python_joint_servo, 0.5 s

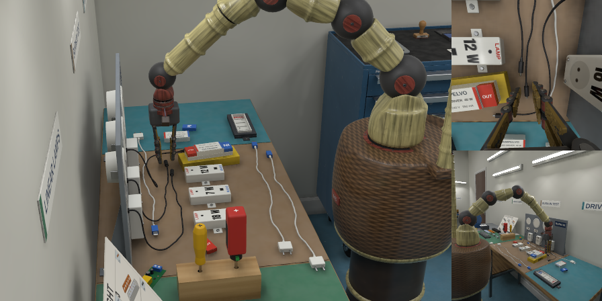R joints 19 43 19 72 -5 44 73, 693 -251 45, 0 -7 -100, 100 2 0, 27. Torso joints 226. Base. Camera 815 1536 982, -16 -87 -46, -98 18 0
arm.servo_j([0.338, 0.757, 0.336, 1.253, -0.090, 0.765, 1.279])
arm.gripper.move(0.027)
torso.move(0.226)
base.move(0.000, 0.000, 0.000)

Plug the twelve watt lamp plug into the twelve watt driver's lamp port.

arm.servo_j([0.337, 0.773, 0.344, 1.248, -0.092, 0.746, 1.282])
arm.gripper.move(0.020)
